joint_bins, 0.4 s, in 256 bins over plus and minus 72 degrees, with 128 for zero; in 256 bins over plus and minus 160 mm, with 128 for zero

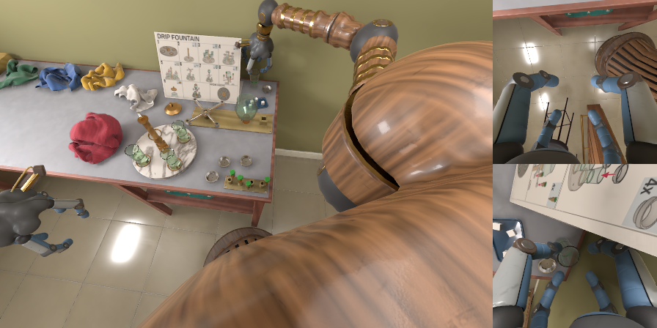R joints 61 85 -97 73 -99 64 -104, 832 -583 986, 32 -4 -95, 43 -89 18, 73, tips 0 -46 179, 46 0 179, 0 46 179, -46 0 179. L joints 81 93 -95 137 -92 85 -34, 460 359 1050, 0 0 -100, 0 -100 0, 90, tips 0 55 179, 55 0 179, 0 -55 179, -55 0 179. Torso joints 379. Base. Camera 90 -36 1604, 39 -26 -89, -55 -83 0

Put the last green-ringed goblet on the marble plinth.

128 128 128 128 128 128 128 95 128 128 128 128 128 128 128 128 128 128 128 128 128 128 128 128 128 128 128 117 128 128 128 128 128 128 128 128 128 128 128 128 128 128 128 128
